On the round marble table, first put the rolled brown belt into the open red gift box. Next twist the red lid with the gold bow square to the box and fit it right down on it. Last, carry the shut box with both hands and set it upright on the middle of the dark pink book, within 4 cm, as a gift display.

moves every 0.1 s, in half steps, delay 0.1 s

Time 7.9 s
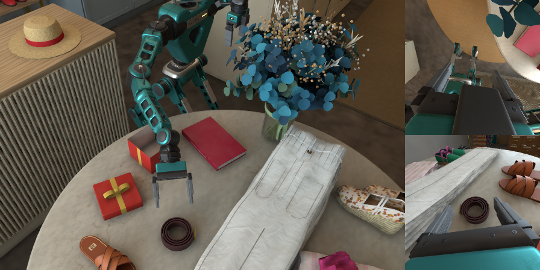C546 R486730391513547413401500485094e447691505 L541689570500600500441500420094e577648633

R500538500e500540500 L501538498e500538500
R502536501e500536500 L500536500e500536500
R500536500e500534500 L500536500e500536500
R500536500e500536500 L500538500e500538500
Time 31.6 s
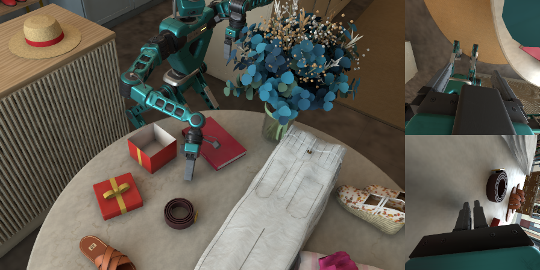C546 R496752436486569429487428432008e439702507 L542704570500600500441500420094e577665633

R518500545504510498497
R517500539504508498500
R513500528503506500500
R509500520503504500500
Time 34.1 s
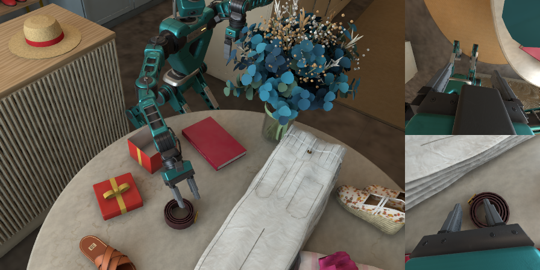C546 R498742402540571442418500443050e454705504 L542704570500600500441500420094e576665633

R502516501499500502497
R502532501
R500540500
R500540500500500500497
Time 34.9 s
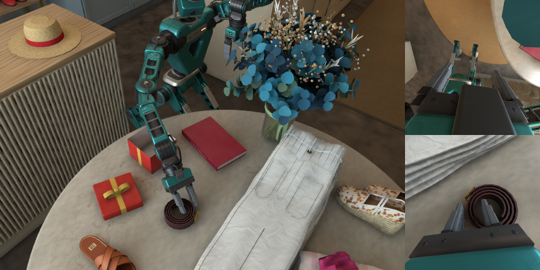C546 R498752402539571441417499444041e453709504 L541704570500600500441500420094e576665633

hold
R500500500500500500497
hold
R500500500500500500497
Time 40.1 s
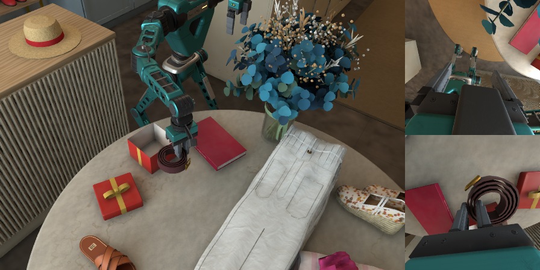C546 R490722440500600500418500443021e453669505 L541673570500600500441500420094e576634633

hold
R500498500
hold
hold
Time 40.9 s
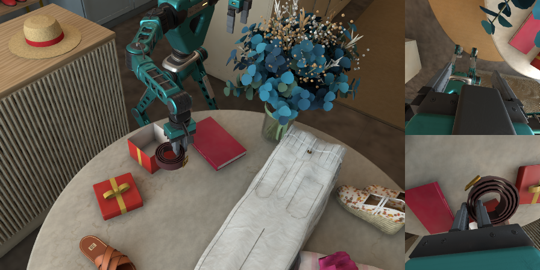C546 R487723444500600500414500448021e447669505 L541673570500600500441500420094e577634633

R444508570500538500500
R442508572502540501500
R447508566502536501500
R455506553502528501500
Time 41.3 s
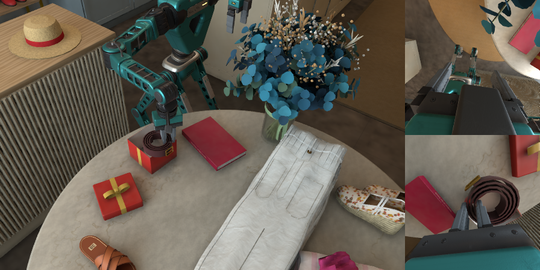C546 R475725458499600499404499473021e425673512 L541673570500600500441500420094e577634633

R468504536502520501500
R482502522500512500500
R491500511500506500500
hold
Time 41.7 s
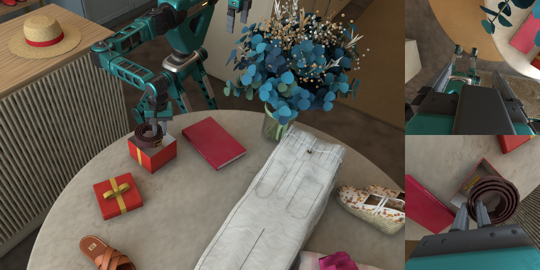C546 R468726467499600499401499490021e415676518 L541673570500600500441500420094e577634633

hold
hold
R505502497500516500500
R509506492500530500500
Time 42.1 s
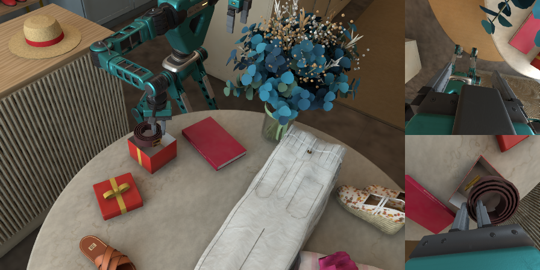C546 R468726467499600500400499492021e415676518 L541673570500600500441500420094e577634633

R510512490500530500500
R506520492500526500500
R503538497
R501558498500504500500
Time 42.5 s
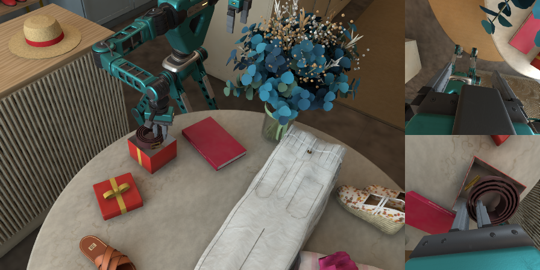C546 R469730465500600500401500513021e417676516 L541673570500600500441500420094e577634633

R500572500
R500574500
R500564500
R500548500
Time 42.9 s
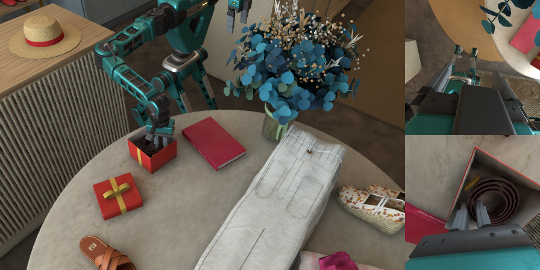C546 R470745465500600500401499514021e418676516 L541673570500600500441500420094e577634633

R499534502
R500524500500500500510
R500514500500500500508
hold
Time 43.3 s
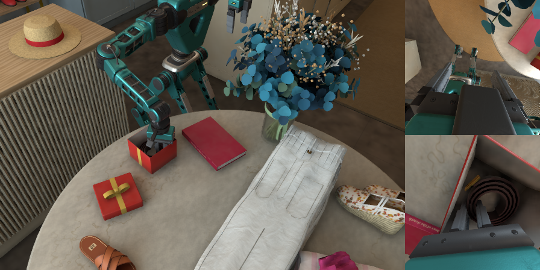C546 R470753465500600500401500514022e419677515 L541673570500600500441500420094e577634633

hold
hold
hold
R500478500
R500452500
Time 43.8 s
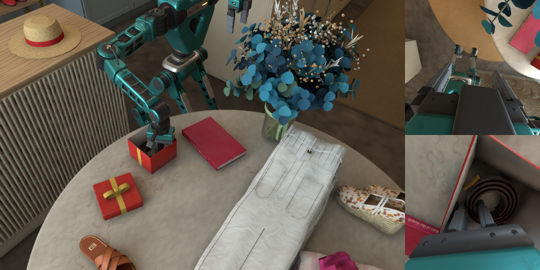C546 R469752465499600500401499514029e419677515 L541673570500600500441500420094e577634633

R500422500
R498406499499502502525
R493408492493508505500
R488424483487514507500
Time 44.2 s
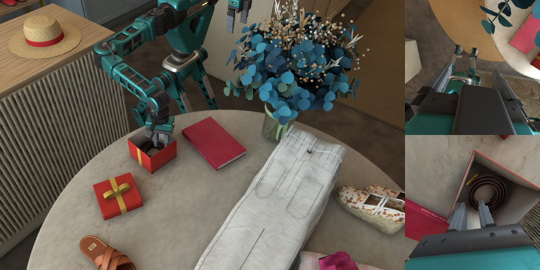C546 R469737465499600499401500514029e417676516 L541673570500600500441500420094e577634633

R471448456482520509500
R453470431478526511500
R440492416477528512500
R431504404477526512500
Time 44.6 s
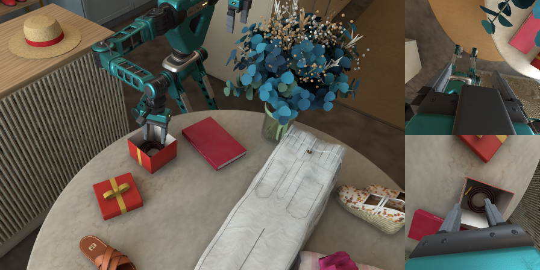C546 R461725453491598485405496532054e418675516 L541673570500600500441500420094e577634633

R428510398474526513500
R428512398474526513500e532492482 Le498500499
R426512400474526513500e542490477
R428512401473528512500e554494474
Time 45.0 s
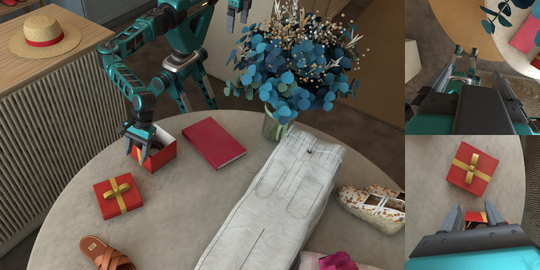C546 R448727434479594473413494549054e423675513 L541673570500600500441500420094e577634633

R439530420474526513500
R455542438474524513500
R473540463481518511500
R488532483488512506500
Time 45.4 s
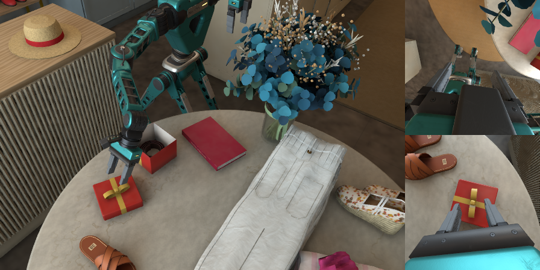C546 R435732417465586462425498566054e434675508 L541673570500600500441500420094e576634633

R497518495493506502500
hold
hold
hold
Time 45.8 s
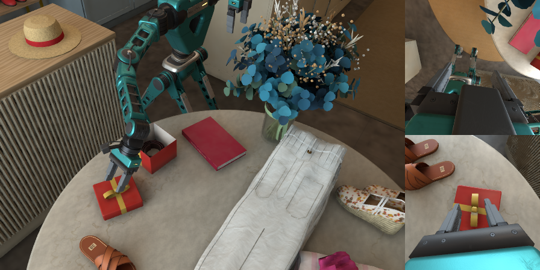C546 R433737415460582459429500570054e437677507 L541673570500600500441500420094e576634633

R500514500
R500530500499500502500
R500538500
R502538501500500500488
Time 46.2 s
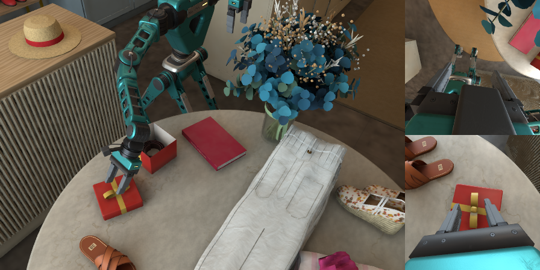C546 R433741415459582459429500570054e438678507 L541673570500600500441500420094e577634633

R502530501
R500520500500500500460
R500510500500500500460
R502502501500500500466
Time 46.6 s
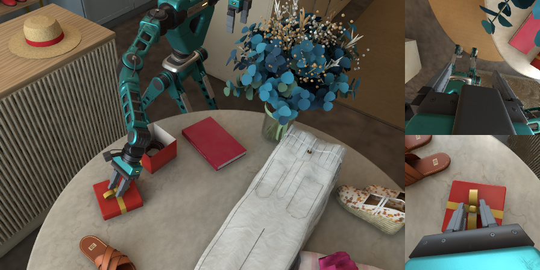C546 R433747415460582459429500570025e440681506 L541673570500600500441500420094e576634633

hold
hold
hold
R500496500500498500500
R501478498500492500500
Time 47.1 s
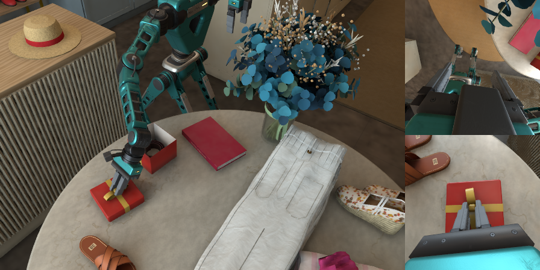C546 R433747415459582459429500570017e440681506 L541673570500600500441500420094e577634633

R503456500500482500500
R505436504500468500500
R509424508500456500500
R515424517500450500500
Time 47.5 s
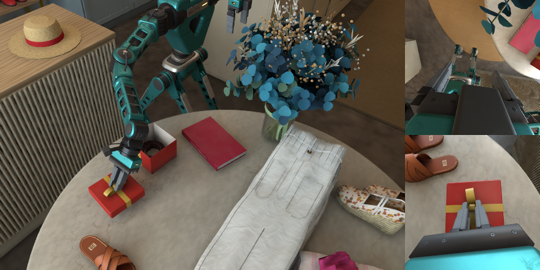C546 R434736415468582452417500556017e427676511 L541673570500600500441500420094e576634633

R520432523498448499500
R523442532500448500500
R527450540500450500500
R531458551500450500500
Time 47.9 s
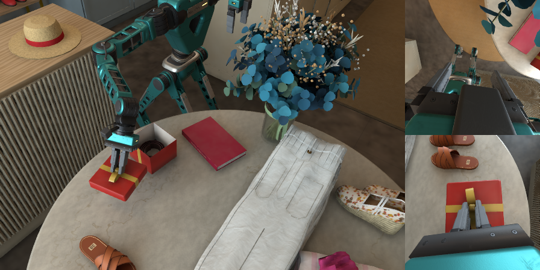C546 R438723420486582444403500524017e415677518 L541673570500600500441500420094e576634633

R535466559500448500500
R539476567500448500500e457524545
R542484575501450498500
R546488583503448500500
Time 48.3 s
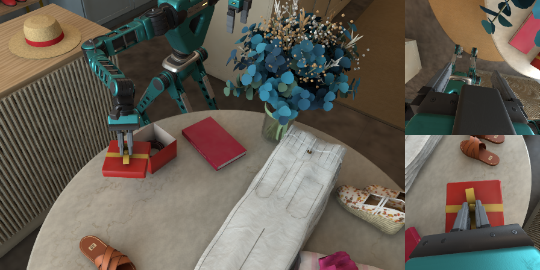C546 R445715433508581442401499486017e404681527 L541673570500600500441500420094e576634633

R546490586502448501500
R546496586501450498500e476520537
R545504585503450500500e478524537
R538518571503448500500
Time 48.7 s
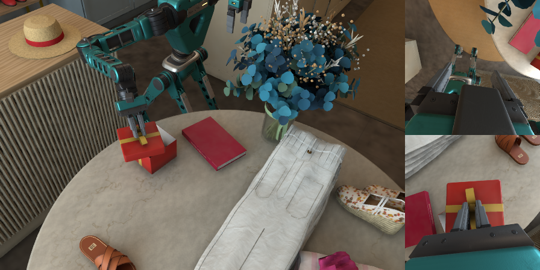C546 R456712454531581451416499446017e395686539 L541673570500600500441500420094e577634633

R529532554503450500500
R518536532501462498500 L500500500
R510530513500474500500
R503516503500486500500
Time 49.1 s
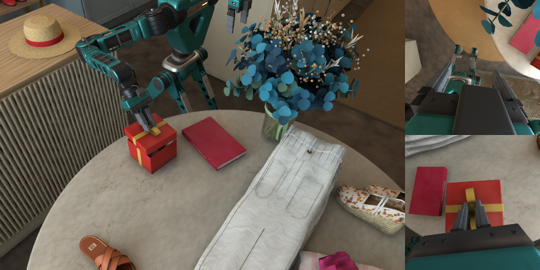C546 R461718464545582464438500422017e394688542 L541673570500600500441500420094e577634633

hold
hold
R499500502
R499504502502500501500
R499510502
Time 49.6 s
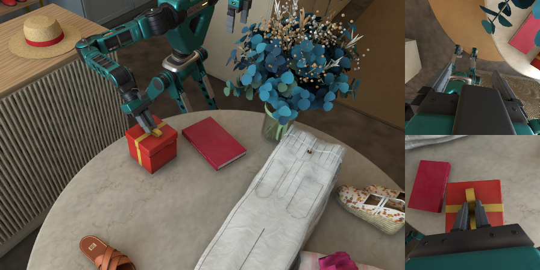C546 R462720464547582466441500419017e394688542 L541673570500600500441500420094e577634633

R500512500502500501500
R500510500
R500510500
R500510500
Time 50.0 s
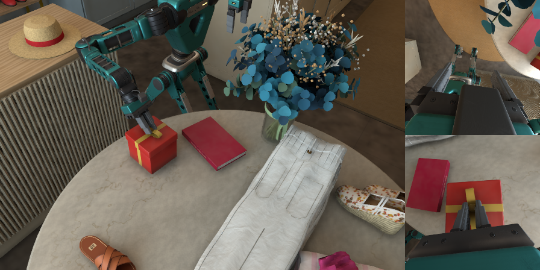C546 R462722464546582467441500419017e394688542 L541673570500600500441500420094e577634633

R500510500e502510501
R500510500e502510501
R500510500
R500510500
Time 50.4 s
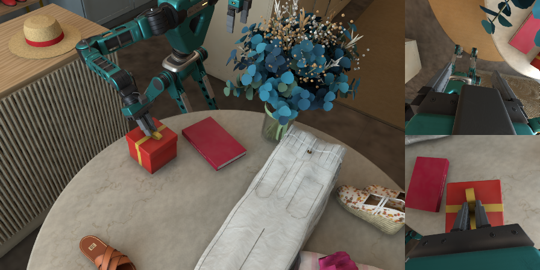C546 R462725464546582467441500419017e394689542 L541673570500600500441500420094e577634633

R500512500
R500510500
R500506500
hold
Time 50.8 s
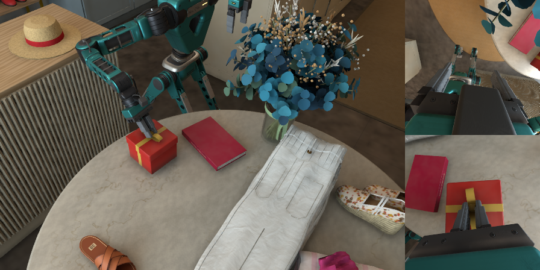C546 R462727464546582467441500419017e394689542 L541673570500600500441500420094e577634633

hold
hold
R503500515500492500500 L484516497499494507460
R506500531500480500500 L465536495497486513460
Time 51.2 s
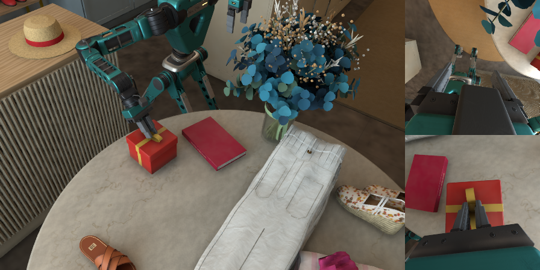C546 R462727465547582468443500418017e393689543 L540674570498600500442498418094e577635633

R509500546500472500500 L443558491495478522460
R512500556500466500500 L424576486495470529460
R512502558502464501500e492514519 L411588477494462536468
R512502556502464501500 L404592472492456542500
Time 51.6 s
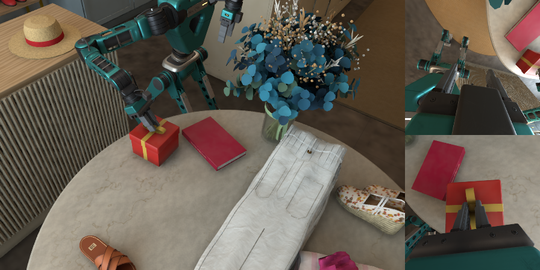C546 R464727475552582478461500408017e392690546 L527687567482598495459487410065e579640630

R512502556501462498500 L404592464491454544500e513556480
R511500557501462498500 L407588459489454545500e508554478
R511502557500464500500 L412582453489452545500
R512502556500468500500 L422578447491452547500
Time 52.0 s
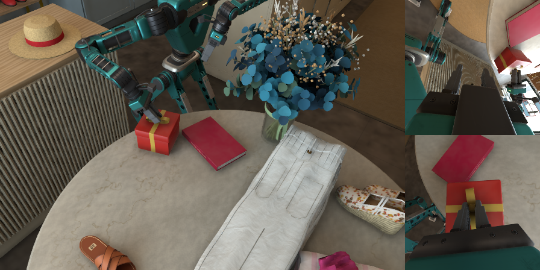C546 R466727488556582493488500401017e391692549 L507707559456587477498474403046e582652625

R512502558500474500500 L436572446489454545500
R512502561502482501500e494508521 L446566446489454542500
R510502552502490501500 L459554455491460537500
R507502533 L472542465493470531500e494558482
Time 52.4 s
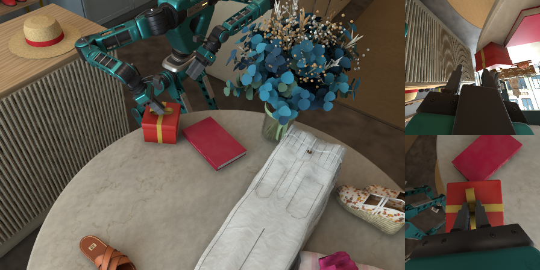C546 R469728500556583503506500400017e389693553 L493722547443568454540474412046e579662619

R506502525e498498509 L478536467493474528500e510622498
R505504522e497506513 L484538462492470529500e507662511
R502508514 L487542459492466532500
R501510506500500500529 L491546457492462535500
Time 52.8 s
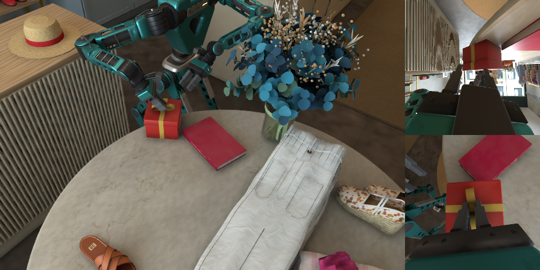C546 R470728506556583504506500400017e388694556 L488731540441551438563481424046e579684617

R500508503 L497550456493460538500
L499550456493458538500
R500498500 L493550454494470526500
L483546451497486510500e423562507
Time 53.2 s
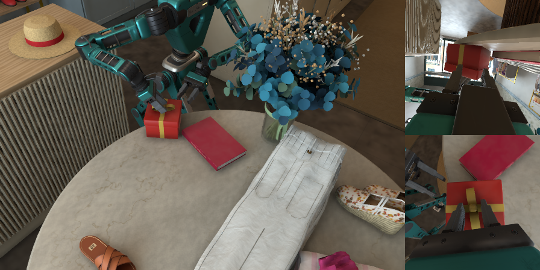C546 R470730506556583504506500400043e388694557 L487742530450533420584499446046e567723628

L481534457e441530491
L483522471e460514489
L490510484e481504492
hold
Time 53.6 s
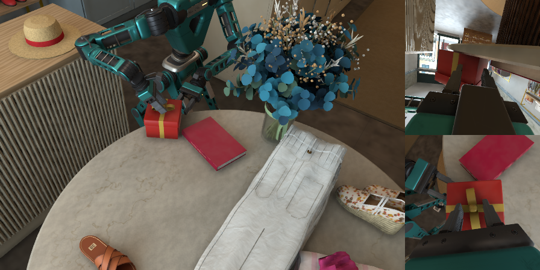C546 R470729506556583504506500400046e388694557 L483748522452531418586500449046e554731627

hold
R500480500
R498458499500498500500
R487440497497488503500
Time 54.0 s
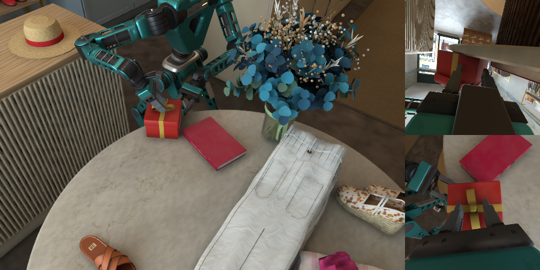C546 R469726506556583504507500400046e388694557 L483748522452531418586500449046e553731627

R471434492496478505500
R443440482497472507500e507490475
R421452470495470509500e508494478
R421460452495470509500
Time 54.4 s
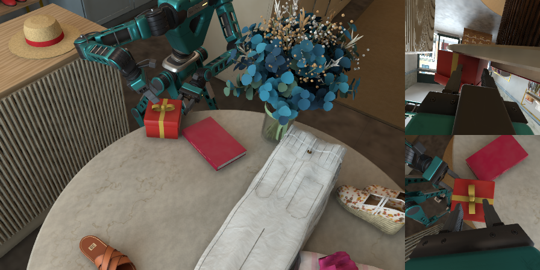C546 R460713503551585510523498403046e389691553 L483748522452531418586500449046e553732627

R429464438495468509500e512456456
R450476434495466509500e518438445
R474494440494464511500e523440446
R492532455493460512500e523458455
